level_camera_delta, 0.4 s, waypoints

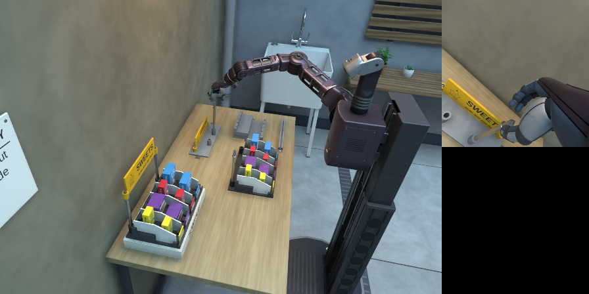R 8 737 1424, -6 100 5, -97 -7 21, 30, tips 13 18 104, 20 61 105, 6 61 105, -8 33 55, -18 32 50. Base. Camera 965, 2 58 81, 100 -4 0

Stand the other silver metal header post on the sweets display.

R495510526501500500499t500500500i501501500m500499500r500500500l500500499
